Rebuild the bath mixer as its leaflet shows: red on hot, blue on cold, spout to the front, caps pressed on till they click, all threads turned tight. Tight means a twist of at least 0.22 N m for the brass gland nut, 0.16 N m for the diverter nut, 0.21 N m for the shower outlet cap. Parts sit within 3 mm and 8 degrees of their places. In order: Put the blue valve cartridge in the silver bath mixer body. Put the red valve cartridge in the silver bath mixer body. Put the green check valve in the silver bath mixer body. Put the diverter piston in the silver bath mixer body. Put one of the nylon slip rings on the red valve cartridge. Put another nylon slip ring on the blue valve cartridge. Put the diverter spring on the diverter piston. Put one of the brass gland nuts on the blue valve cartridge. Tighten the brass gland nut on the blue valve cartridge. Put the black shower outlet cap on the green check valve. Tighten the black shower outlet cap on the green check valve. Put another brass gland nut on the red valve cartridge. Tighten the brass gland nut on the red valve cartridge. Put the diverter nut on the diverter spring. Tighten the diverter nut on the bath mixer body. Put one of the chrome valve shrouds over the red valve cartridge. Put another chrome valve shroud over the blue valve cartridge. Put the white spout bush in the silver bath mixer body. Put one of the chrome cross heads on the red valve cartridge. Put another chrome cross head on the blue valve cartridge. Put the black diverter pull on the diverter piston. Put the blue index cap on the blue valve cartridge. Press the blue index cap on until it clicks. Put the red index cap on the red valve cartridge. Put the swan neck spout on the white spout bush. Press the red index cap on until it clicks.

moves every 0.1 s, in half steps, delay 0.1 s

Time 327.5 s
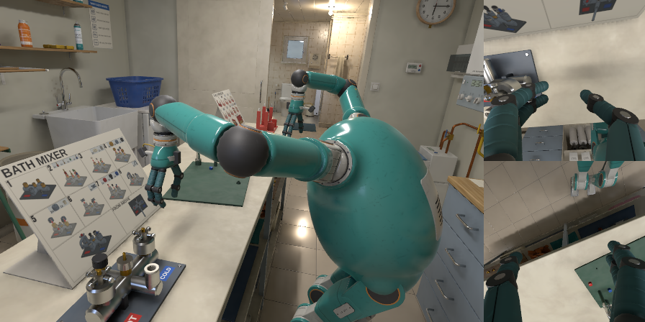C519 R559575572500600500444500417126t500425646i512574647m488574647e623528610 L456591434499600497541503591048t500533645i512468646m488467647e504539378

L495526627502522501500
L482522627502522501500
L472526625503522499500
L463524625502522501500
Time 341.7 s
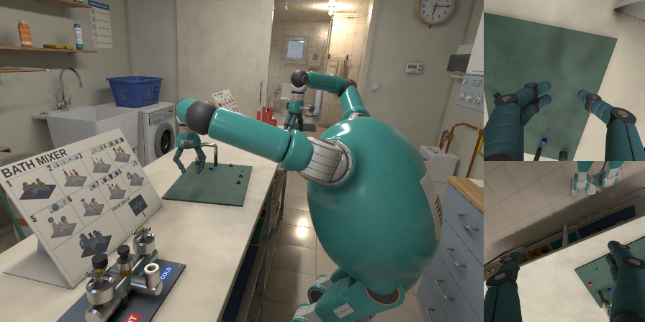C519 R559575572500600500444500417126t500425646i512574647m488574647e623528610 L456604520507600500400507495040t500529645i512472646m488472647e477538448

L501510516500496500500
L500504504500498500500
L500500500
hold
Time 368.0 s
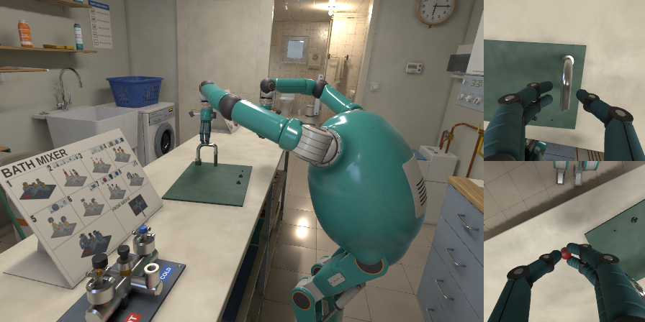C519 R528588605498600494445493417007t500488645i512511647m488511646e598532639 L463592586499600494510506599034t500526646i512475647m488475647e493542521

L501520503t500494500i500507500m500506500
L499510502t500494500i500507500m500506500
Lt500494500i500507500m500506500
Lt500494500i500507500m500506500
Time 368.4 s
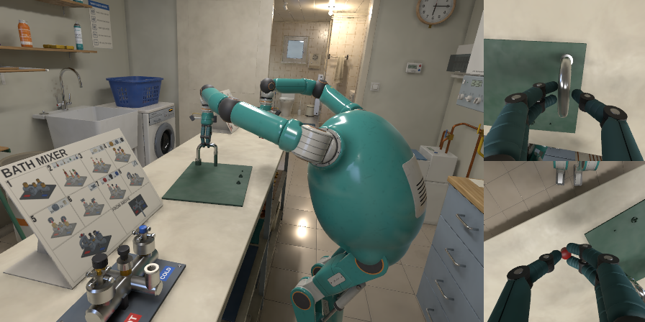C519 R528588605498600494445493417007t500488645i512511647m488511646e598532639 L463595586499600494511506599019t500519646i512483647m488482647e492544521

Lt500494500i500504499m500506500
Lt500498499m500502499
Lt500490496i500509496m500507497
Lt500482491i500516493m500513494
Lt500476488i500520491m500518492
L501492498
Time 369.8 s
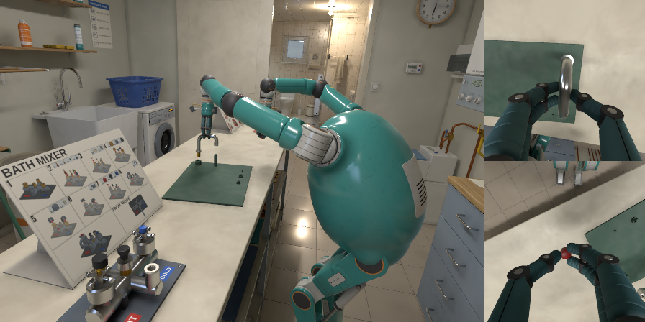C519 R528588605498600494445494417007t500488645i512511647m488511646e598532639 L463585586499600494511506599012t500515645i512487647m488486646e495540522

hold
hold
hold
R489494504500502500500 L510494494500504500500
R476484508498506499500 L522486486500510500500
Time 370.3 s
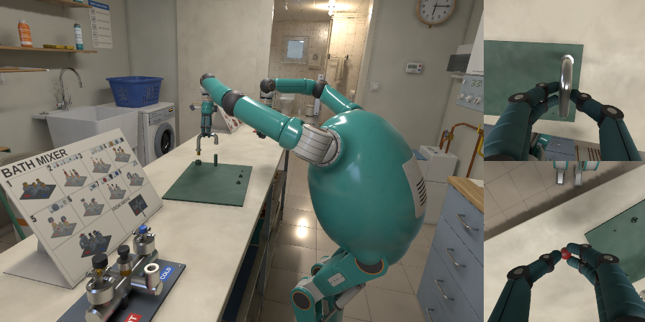C519 R528588605498600494445493417007t500488645i512511647m488511646e598532639 L463583586499600494511506599012t500515645i512487647m488486646e495539523

R450472516498514499500 L539478475502518501500
R429464523500522500500e450486466 L559476462502526501500e470470430
R418466526500528500500e441486457 L576474450500536500500e474468422
R415470527502530501500 L586474442500542500500
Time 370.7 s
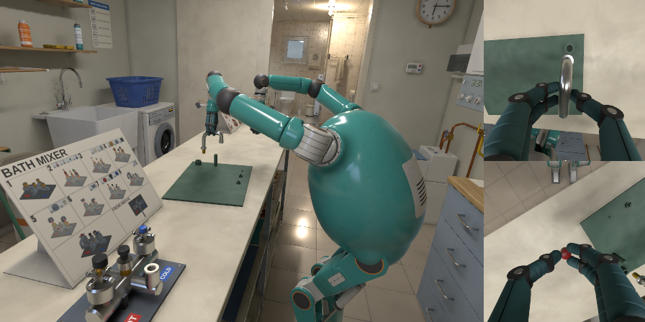C519 R518582609498600493437493423007t500487645i512511647m488511646e591530634 L471580581498600495524505597012t500515645i512487647m488486646e490534512

R420488527502526501500 L591476442501544498500
R429504523500522500500 L591480442501544498500
R446514518499516502500 L591484442500544500500
R468514511501510503500 L590488444500544500500
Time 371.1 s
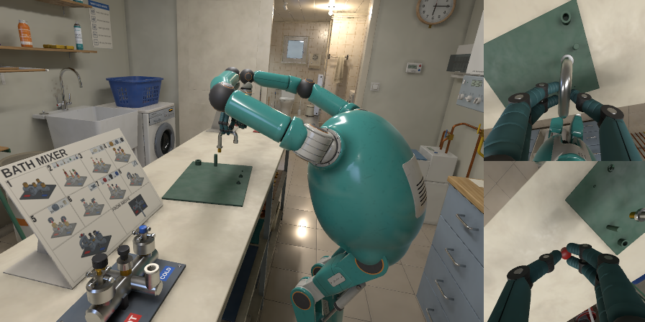C519 R501579615497600494423493436007t500487645i512511647m488511646e577531624 L490575569496600497553505585012t500515645i512487647m488486646e486530497

R486508506502506501500 L583498449499540497500e497490465
L569506458499534497500e499492475
L548512470498522499500
L529512483498512499500
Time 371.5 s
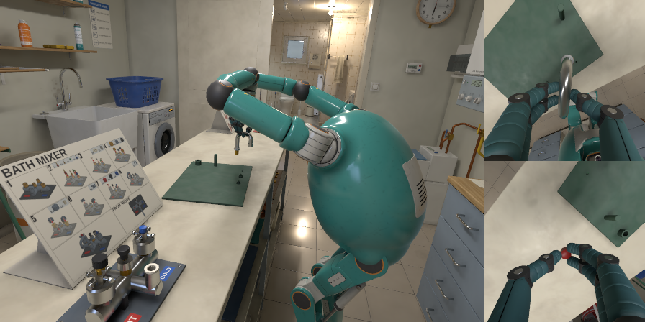C519 R496581616496600494420493440007t500487645i512511647m488511646e573533621 L508574558495600499575505566012t500515645i512487647m488486646e485528489

L514508494501506498500
R500500500
hold
L500498500498500499500
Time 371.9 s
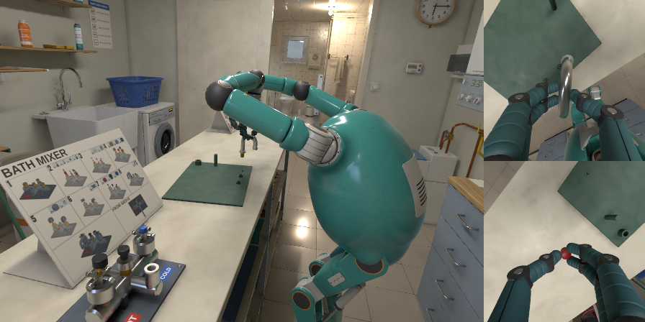C519 R496581616496600494420493440007t500487645i512511647m488511646e573533621 L511576555495600499579504561012t500515645i512487647m488486646e485528487

hold
hold
hold
B499504505
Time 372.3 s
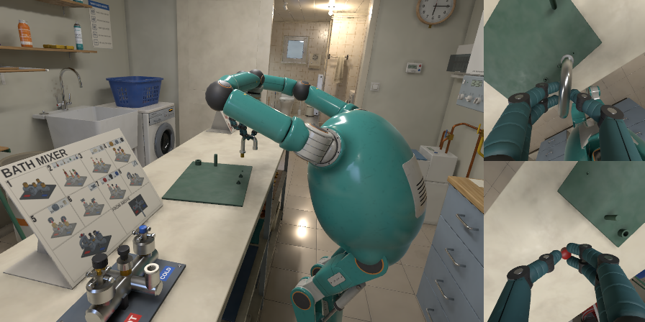C519 R496581616496600494420493440007t500487645i512511647m488511646e573533621 L511576555495600498579505561012t500515645i512487647m488486646e485528488

B497510514
B495517525
B493523533
L498500495 B492528540
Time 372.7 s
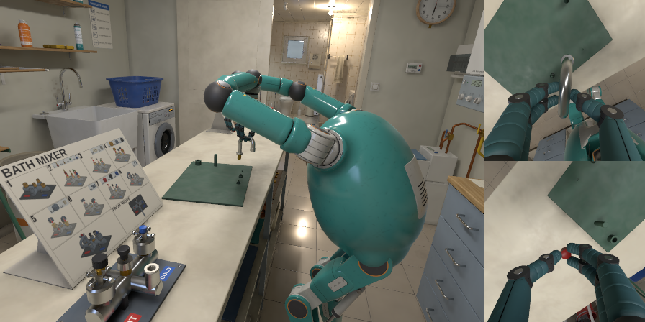C519 R489581606496600494423493436007t500487645i512511647m488511646e567533616 L508576546495600498576505565012t500515645i512487647m488486646e484528479

B491531545
B490533549
B489534550
B490533548
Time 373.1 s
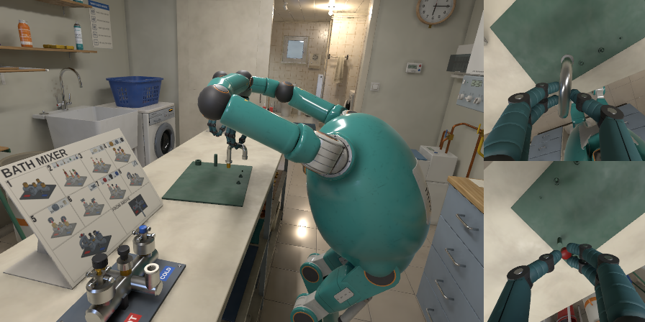C519 R472581574497600494433493426007t500487645i512511647m488511646e549533597 L499576517496600498566505575012t500515645i512487647m488486646e485528450

B491530544
B492526538
B494520530
R501500503 B496514522
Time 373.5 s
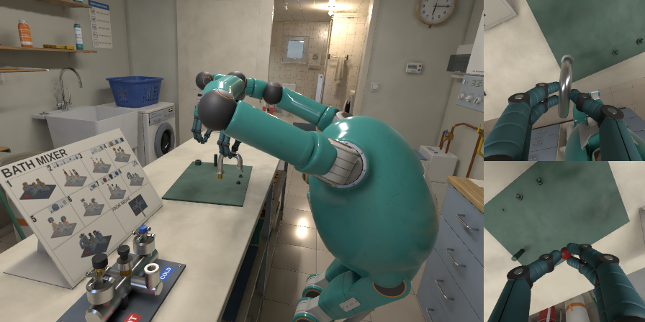C519 R461581544498600494443494418007t500487645i512511647m488511646e534533574 L495576491496600497556504583012t500515645i512487647m488486646e490528421

B498508512
B499504506
B501506509
B501513519
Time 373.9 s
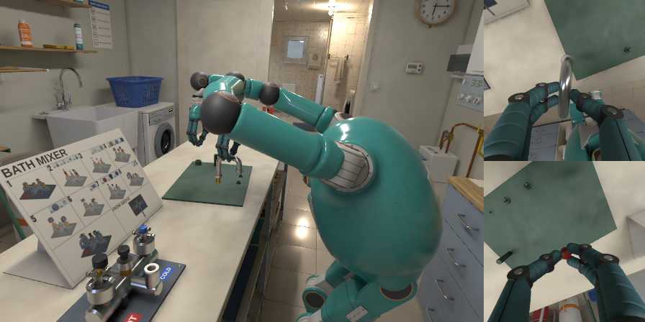C519 R459581536498600493446493416007t500487645i512511647m488511646e529533567 L494576484496600497553505585012t500515645i512487647m488486646e492528411

B502520529
B502526537
B502531544
B501533548
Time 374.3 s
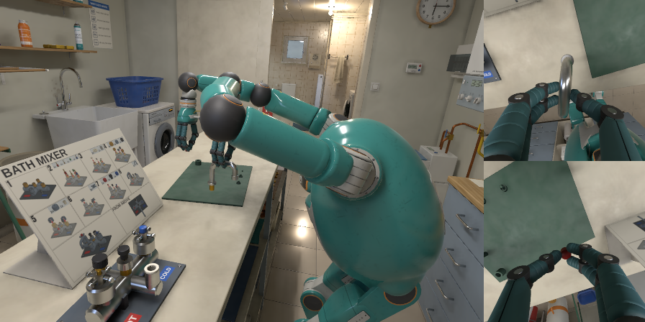C519 R451581514499600493454493412007t500487645i512511647m488511646e520533554 L490576465496600497545505589012t500515645i512487647m488486646e495528396

B502534550
B502534550
B502532547
B501529542
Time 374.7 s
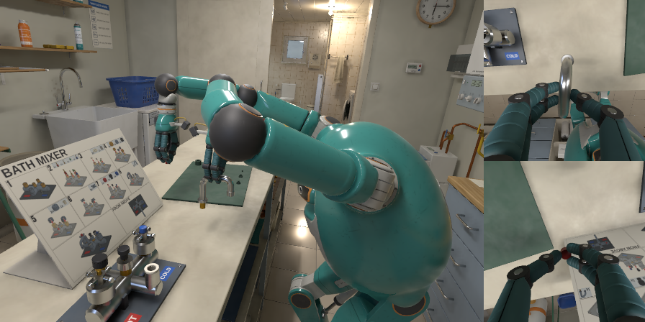C519 R442581477500600493467493406007t500487645i512511647m488511646e504533527 L489576435497600496531505595012t500515645i512487647m488486646e503528367

B501524535
B501518527
B501511517
B501505508
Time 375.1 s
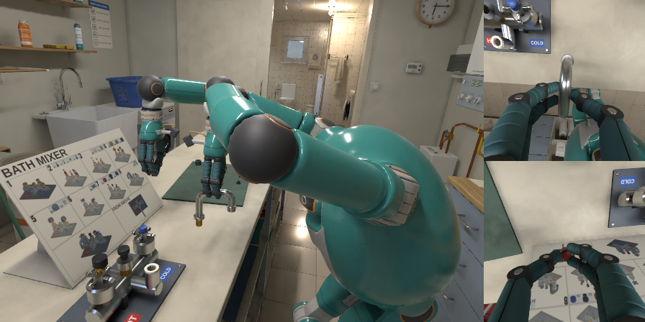C519 R440581452500600493477494403007t500487645i512511647m488511646e496533506 L490576414497600496522504598012t500515645i512486647m488486646e512528347

B502504507
B505509515
B508517526
B510524536
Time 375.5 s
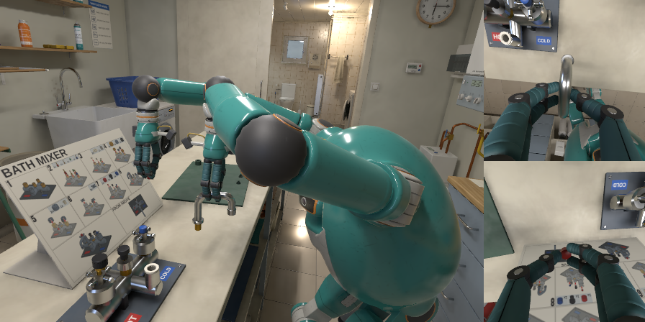C519 R438581444501600493480493402007t500487645i512511647m488511646e493533500 L490576409497600495518505598012t500515645i512487647m488486646e515528341

B512530544
B514533549
B514534552
B514534552
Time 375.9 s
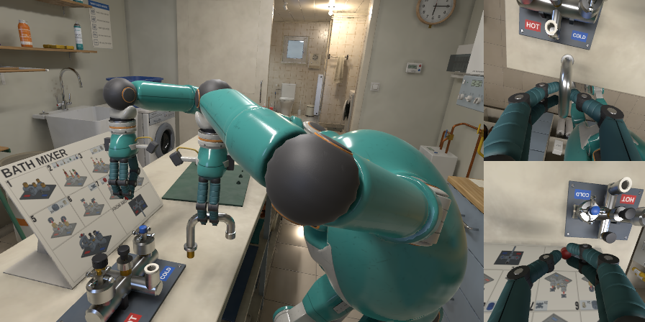C519 R435581409502600493493493400007t500487645i512511647m488511646e483533475 L491576381498600495505505600012t500515645i512487647m488486646e524528320

B513533549
B512529544
B510524537
B508518528
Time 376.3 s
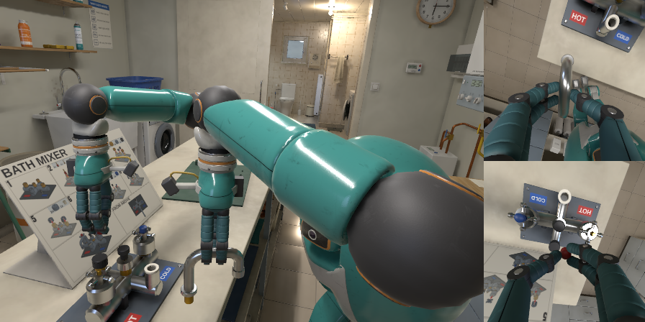C519 R437581373503600494508494400007t500487645i512511647m488511646e474533443 L497576353499600496491504599012t500515645i512486647m488486646e538528297

B505511517
hold
hold
R500500504 B500500500
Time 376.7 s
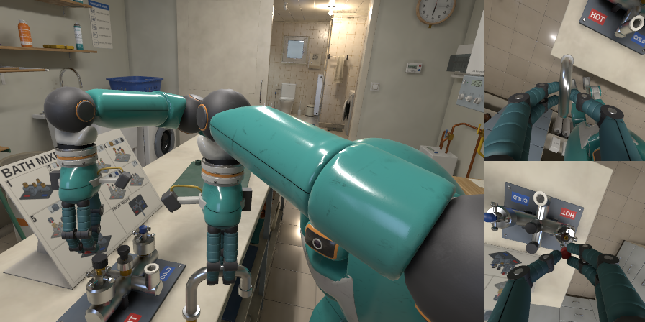C519 R438581362503600494512494401007t500487645i512511647m488511646e473533431 L499576345499600495486504599012t500515645i512487647m488486646e544528288

R504510500
R511522492
R512534493
R513542497
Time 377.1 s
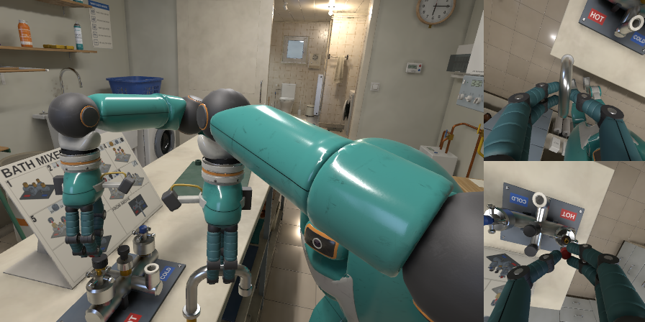C519 R440584361503600494512493401007t500487645i512511647m488511646e472534432 L499576345499600495486505599012t500515645i512486647m488486646e544528288

R509538500
R503526499
R501518498
R500512500
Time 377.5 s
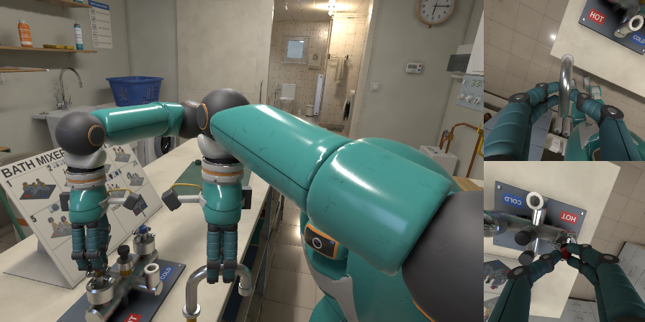C519 R441591361503600494512493401007t500487645i512511646m488511646e470537433 L499576345499600495486505599012t500515645i512486647m488486646e544528288

R500510500
R499506502500500500500
hold
hold
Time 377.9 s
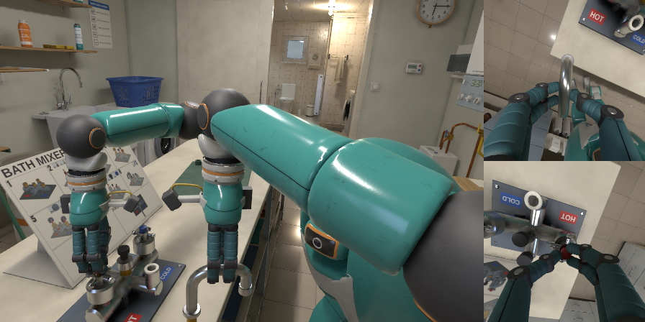C519 R441592361503600493512493401006t500487645i512511646m488510646e470538433 L499576345499600495486505599012t500515645i512487647m488486646e544528288

R497504501
hold
R497504501
R498502499
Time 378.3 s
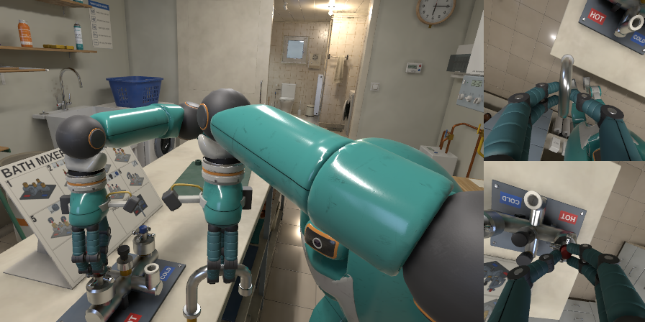C519 R441592361503600493512493401007t500488645i512511646m488511646e470538433 L499576345499600495486505599012t500515645i512487647m488486646e544528288

R500500500
hold
R502498501
hold
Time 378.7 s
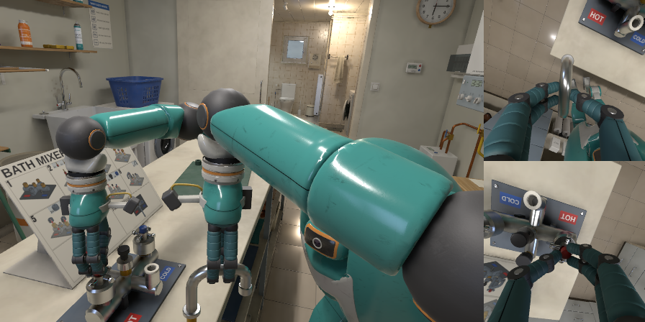C519 R441593361503600493512493401007t500488645i512512646m488511647e470538433 L499576345499600495486505599012t500515645i512487647m488486646e544528288

R501500503
R500500504
R498500504
R496500503
